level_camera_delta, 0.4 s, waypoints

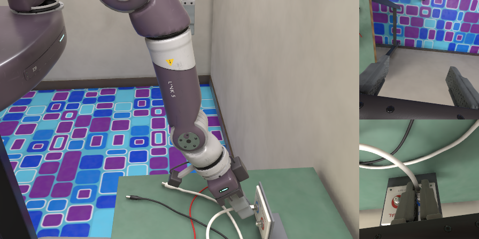R 125 551 500, 50 86 -3, -5 7 100, 11. L 18 292 885, 0 100 0, 2 0 100, 94. Base. Camera 1410, -1 55 83, 100 1 0

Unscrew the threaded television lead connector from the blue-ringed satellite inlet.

R501499501455499498497 L500500499500500500500 B500500500
